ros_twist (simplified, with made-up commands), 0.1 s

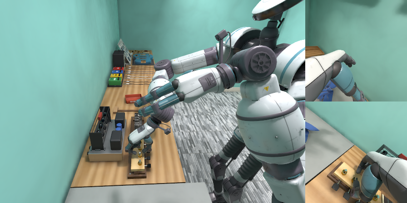R 687 81 71, 0 0 -100, 100 2 0, 15, tips 23 33 133, 26 81 135, 9 56 86. L 660 298 507, 60 -57 -56, -71 -70 -5, 119, tips 21 14 152, 30 -130 154, 6 -130 154. Base. Camera 764 724 738, -18 -85 -49, -98 19 3

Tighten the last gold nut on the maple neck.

right_twist: {linear: {x: 0.015, y: 0.078, z: 0.025}, angular: {x: 0.03, y: 0.01, z: 0.61}}
right_gripper: {position: 0.012}
right_thumb: {thumb_x: 0.000, thumb_y: 0.000, thumb_z: 0.000}
right_index: {index_x: 0.000, index_y: 0.000, index_z: 0.000}
right_middle: {middle_x: -0.005, middle_y: -0.004, middle_z: 0.012}
left_twist: {linear: {x: 0.000, y: 0.000, z: 0.000}, angular: {x: 0.00, y: 0.00, z: 0.00}}
left_gripper: {position: 0.119}
left_thumb: {thumb_x: 0.000, thumb_y: 0.000, thumb_z: 0.000}
left_index: {index_x: 0.000, index_y: 0.000, index_z: 0.000}
left_middle: {middle_x: 0.000, middle_y: 0.000, middle_z: 0.000}
cmd_vel: {linear: {x: 0.000, y: 0.000}, angular: {z: 0.00}}
